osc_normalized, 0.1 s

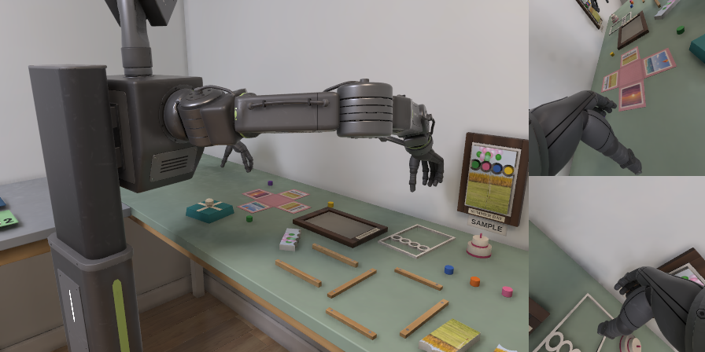R 568 -444 143, -1 0 -100, 100 -6 -1, 58, tips 13 4 105, 18 75 105, 3 74 105, -10 75 102, -23 76 91. L 525 214 82, -4 10 -99, -44 89 11, 81, tips 13 10 103, 18 -89 104, 3 -90 105, -11 -90 102, -24 -88 86. Base. Camera -453 -875 480, 69 67 -28, 69 -72 -2

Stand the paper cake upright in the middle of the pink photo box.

[0.003, -0.145, -0.035, 0.000, 0.000, 0.000, -0.44, 0.000, 0.000, 0.000, 0.000, 0.000, 0.000, 0.000, 0.000, 0.000, 0.000, 0.000, 0.000, 0.000, 0.000, 0.000, 0.000, 0.000, -0.009, 0.000, 0.000, 0.000, -1.00, 0.000, 0.000, 0.000, 0.000, 0.000, 0.000, 0.000, 0.000, 0.000, 0.000, 0.000, 0.000, 0.000, 0.000, 0.000, 0.000, 0.000, 0.000]
